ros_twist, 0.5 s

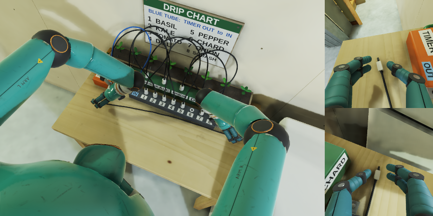R 516 -317 762, 1 -71 -71, -91 -30 28, 34, tips 0 -26 146, 12 25 146, -12 25 146. L 439 266 761, -18 69 -70, 96 -2 -28, 34, tips 0 26 146, 12 -24 146, -12 -25 147. Base. Camera 91 -140 1567, 45 15 -88, 38 -92 3

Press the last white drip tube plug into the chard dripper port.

right_twist: {linear: {x: 0.001, y: 0.006, z: -0.020}, angular: {x: 0.00, y: 0.00, z: 0.00}}
right_gripper: {position: 0.024}
right_thumb: {thumb_x: 0.000, thumb_y: 0.012, thumb_z: 0.000}
right_index: {index_x: 0.000, index_y: -0.008, index_z: 0.000}
right_middle: {middle_x: 0.000, middle_y: -0.008, middle_z: 0.000}
left_twist: {linear: {x: -0.004, y: 0.001, z: -0.020}, angular: {x: -0.02, y: 0.00, z: 0.02}}
left_gripper: {position: 0.024}
left_thumb: {thumb_x: 0.000, thumb_y: -0.012, thumb_z: 0.000}
left_index: {index_x: 0.000, index_y: 0.007, index_z: 0.002}
left_middle: {middle_x: 0.000, middle_y: 0.011, middle_z: 0.000}
cmd_vel: {linear: {x: 0.000, y: 0.000}, angular: {z: 0.000}}
